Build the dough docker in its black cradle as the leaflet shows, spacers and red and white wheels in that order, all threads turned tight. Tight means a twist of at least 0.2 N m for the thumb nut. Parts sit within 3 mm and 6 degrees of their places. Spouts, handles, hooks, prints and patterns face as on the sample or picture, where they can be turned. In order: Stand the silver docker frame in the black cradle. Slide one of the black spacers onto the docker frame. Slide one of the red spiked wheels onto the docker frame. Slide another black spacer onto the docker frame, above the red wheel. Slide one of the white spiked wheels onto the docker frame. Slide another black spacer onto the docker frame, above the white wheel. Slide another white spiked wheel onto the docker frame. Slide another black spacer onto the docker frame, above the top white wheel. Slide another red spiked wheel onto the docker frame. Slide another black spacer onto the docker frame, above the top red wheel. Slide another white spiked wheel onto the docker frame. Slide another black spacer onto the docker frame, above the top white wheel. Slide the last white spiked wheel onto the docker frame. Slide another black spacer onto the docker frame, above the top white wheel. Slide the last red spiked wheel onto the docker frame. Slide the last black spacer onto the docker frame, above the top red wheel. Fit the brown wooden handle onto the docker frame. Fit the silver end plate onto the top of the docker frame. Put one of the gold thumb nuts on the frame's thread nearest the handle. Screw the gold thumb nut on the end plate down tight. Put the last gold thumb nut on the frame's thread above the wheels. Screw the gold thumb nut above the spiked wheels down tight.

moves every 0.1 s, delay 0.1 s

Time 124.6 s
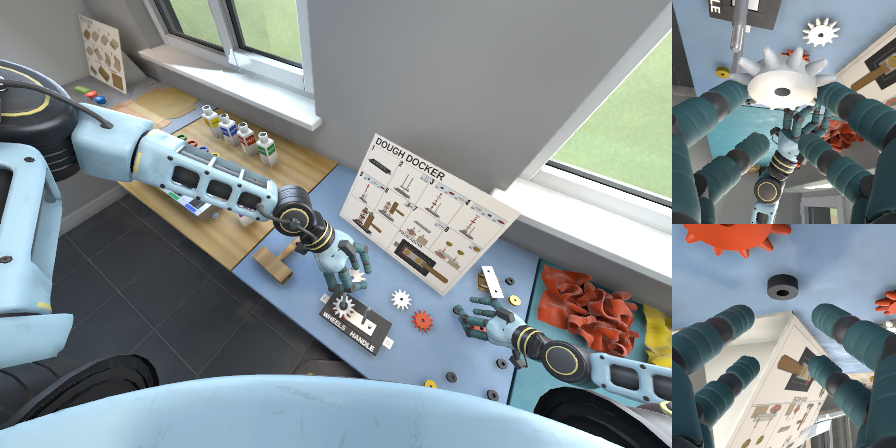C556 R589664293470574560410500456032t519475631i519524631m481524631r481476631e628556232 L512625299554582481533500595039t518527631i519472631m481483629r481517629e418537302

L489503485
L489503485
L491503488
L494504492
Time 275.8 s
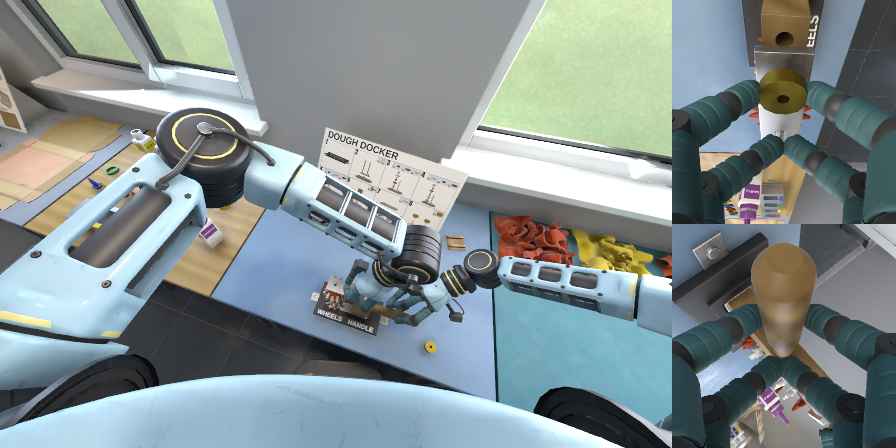C556 R537653290422557475476436427020t519482630i519518631m481504631r481492631e620571262 L511632296468593516453500412021t518518631i519481631m481493627r481507627e461549305

L504499504500568500500t500498500i500504499m500501500r500499500
L505499502500564500500t500501500i500499500m500499500r500501500
L503499501500545500500t500503499i500497500m500497500r500503500
L501499500500524500500t500504499i500495500m500494500r500506500
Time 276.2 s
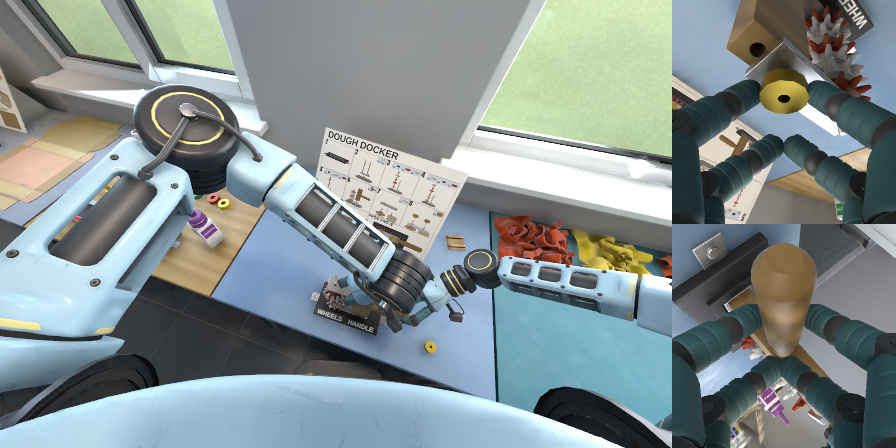C556 R537653290422557475476436427020t519482630i519518631m481504631r481492631e620571262 L513632298488593534406500467025t518520631i519479631m481492627r481508627e458544306

Lt500507499i500492499m500487502r500513502
Lt500504500i500496500m500487503r500514503
Lm500489503r500511503
Lm500493502r500507502
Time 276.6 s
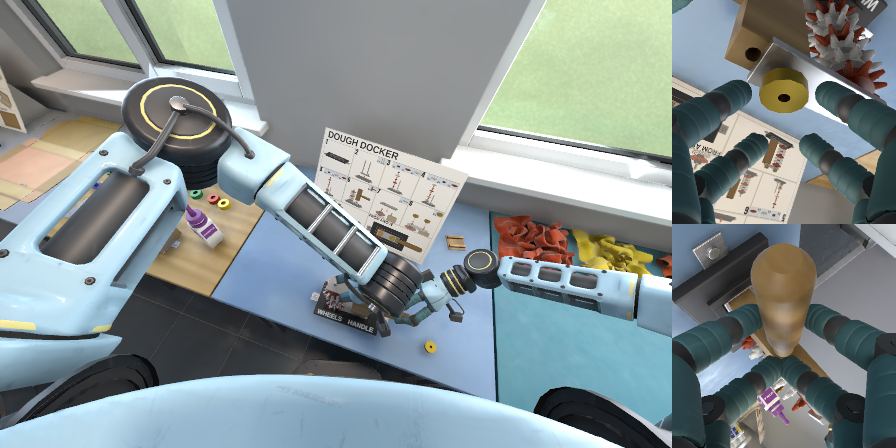C556 R537653290422557475476436427020t519482630i519518631m481504631r481492631e620571262 L513631298491593535403500474036t518526630i519473631m481479630r481521630e457543306

Lr500504501
Lm500497501
L498500499m500498500
R498500500
Lr500501500
hold
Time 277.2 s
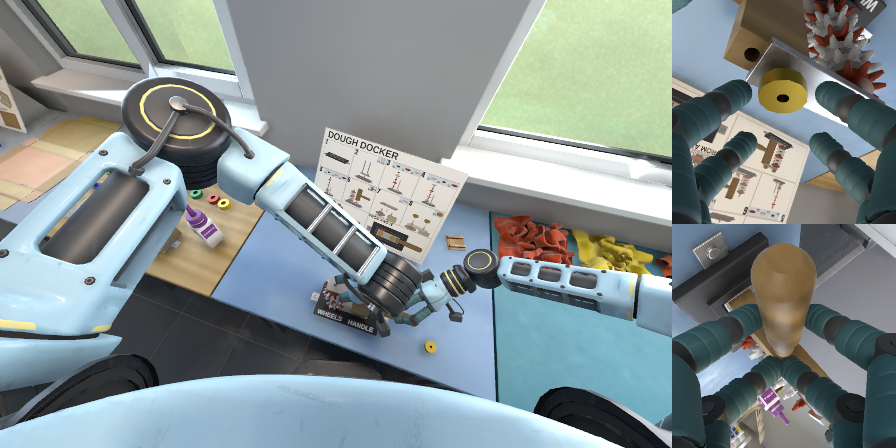C556 R537653290422557475476436427020t519482630i519518631m481504631r481492631e619571262 L513632298490593535403500474036t518526631i519474631m481474631r481525631e457543306

R499499499
hold
L498499499500487500500
L496498498500464500500
L494497496500444500500
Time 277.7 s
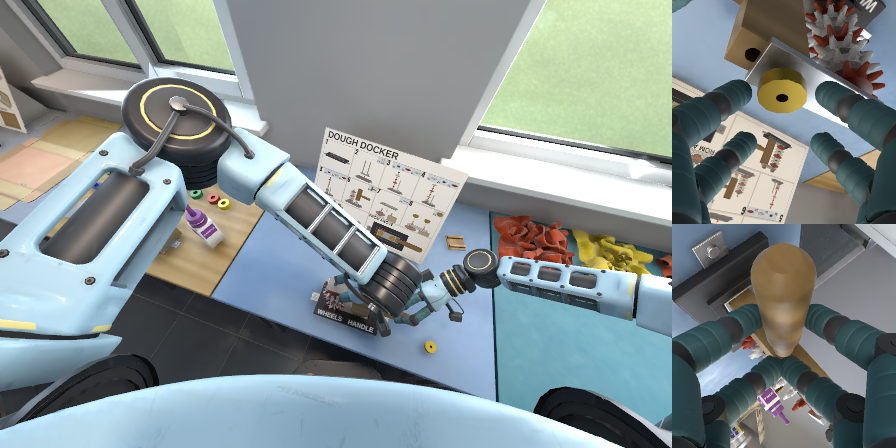C556 R537653290422557475476436427020t519482630i519518631m481504631r481492631e620571262 L513631298487593533406500466036t518526631i519474631m481474631r481526631e459544306

L493495494500433500500
L494495493500430500500
L495496492500430500500
L497498492500430500500
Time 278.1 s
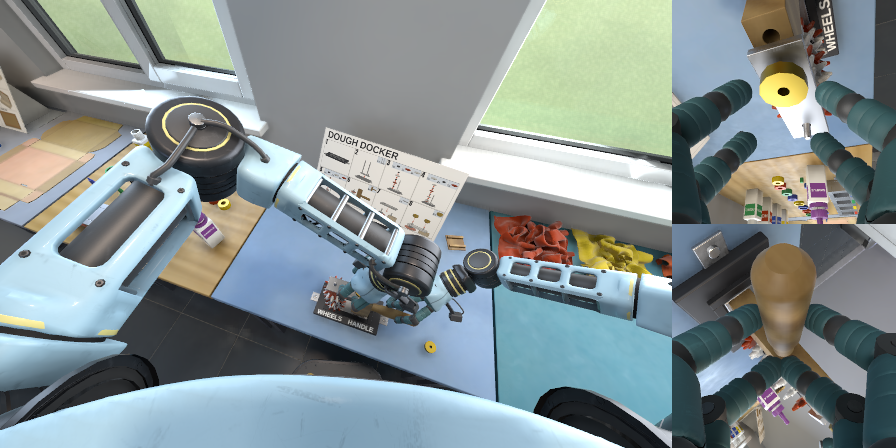C556 R537653290422557475476436427020t519482630i519518631m481504631r481492631e619571262 L511630296468594514459500409036t518526631i519474631m481474631r481526631e460550306

L498499492500429500500
L500499492500429501500
L501500492500429501500
L503500493500430500500e475505505
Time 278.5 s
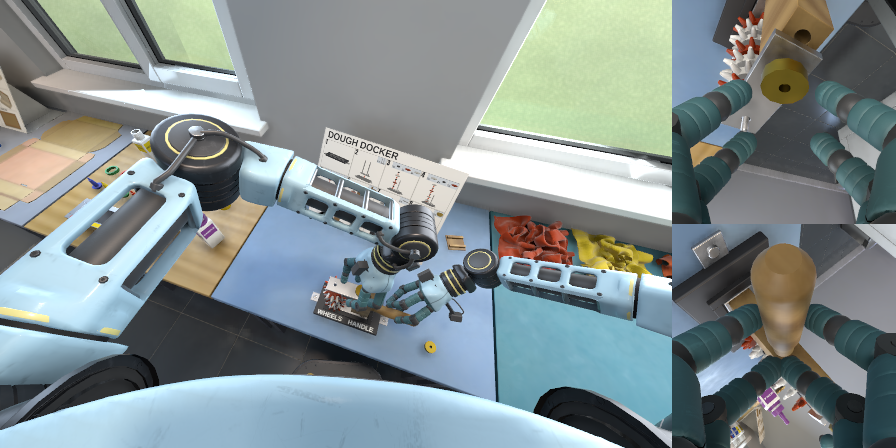C556 R537653290422557475476436427020t519482630i519518631m481504631r481492631e619571262 L511630293468593484542500409036t518526631i519474631m481474631r481526631e455554307

L504500494500430500500
L505499496500430500500
L506499497500429500500
L506499499500429500500
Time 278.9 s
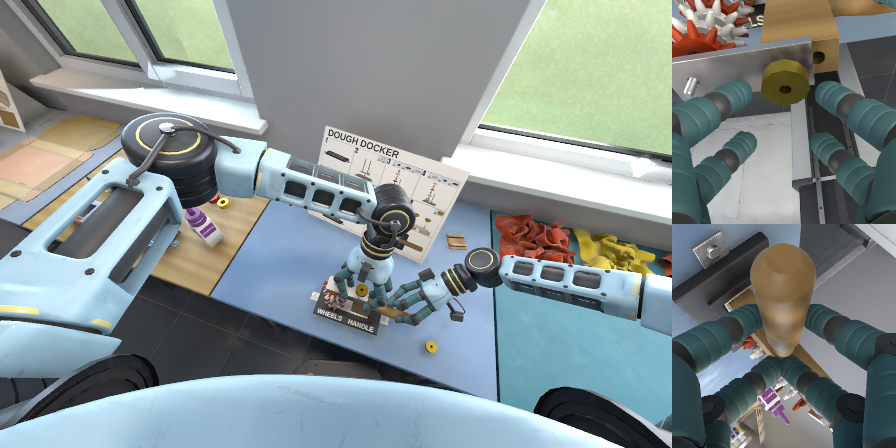C556 R537652290422557475476436427020t519482630i519518631m481504631r481492631e620570261 L513628291490593466596500472036t518526631i519474631m481474631r481526631e444553308

L506499500499429500500
L505499502499429500500
L505499503499429500500
L504499504500429500500
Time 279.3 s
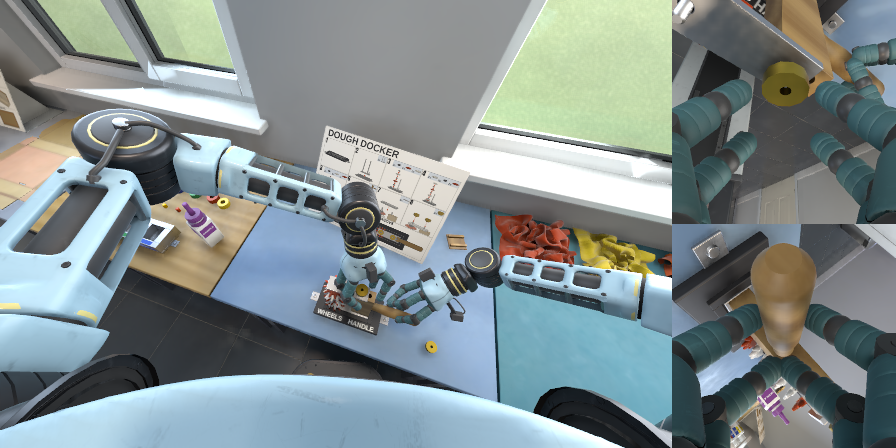C556 R537652290422557475476436427020t519482630i519518631m481504631r481492631e620570261 L517628291520594471583500555036t518526631i519474631m481474631r481526631e432550307

L503499504500429500500
L501500504499429499500
L500502505499429499500e501497501
Re498500500 L499503505499429499500t500496500i500505500m500505500r500496500e507511502
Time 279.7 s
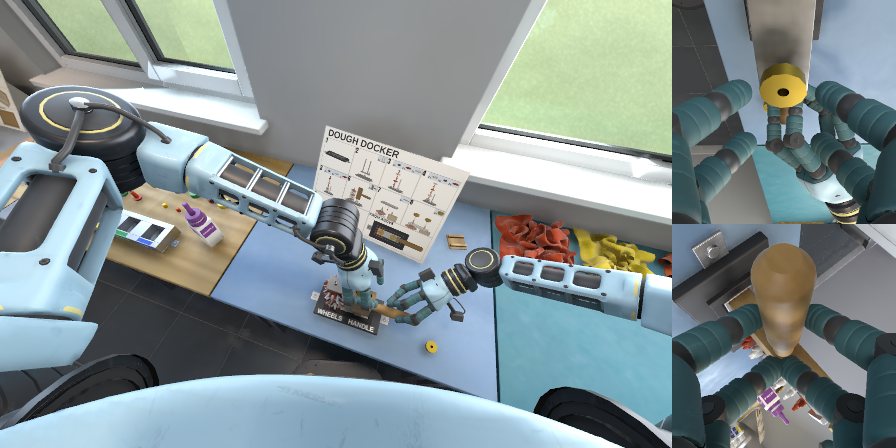C556 R537652290422557475476436427020t519482630i519518631m481504631r481492631e620570262 L518629294535594496513500599036t518526631i519474631m481474631r481526631e430545307

L498504506500429499500
L498503505501441499500t500496500i500505500r500496500
L499501503501464499500t500496500i500505500m500504500r500496500e509520501
L499500501t500496500i500505500m500504500r500496500
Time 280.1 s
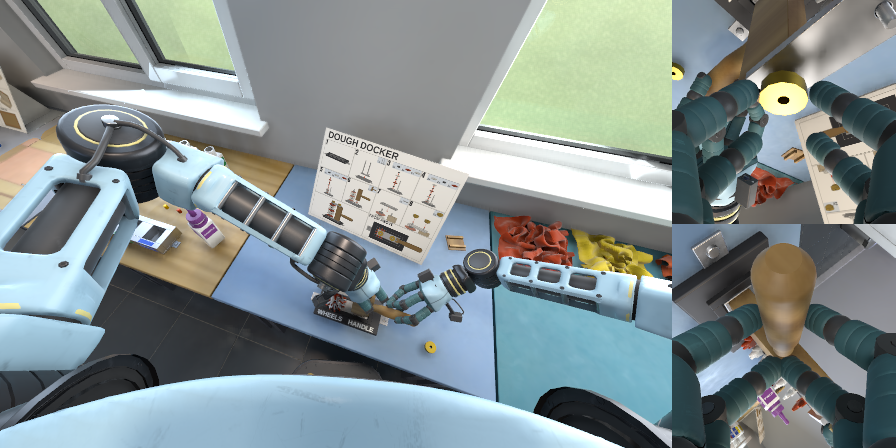C556 R537653290422557475476436427020t519482630i519518631m481504631r481492631e620572261 L517631297528594521440500580026t518521631i519479631m481479631r481522631e434554308

Lt500501500i500501500m500504500r500496500
Lt500499500i500504499
Lt500495499i500509497m500506498r500494498
L499500498500512500500t500491497i500514495m500510496r500490496
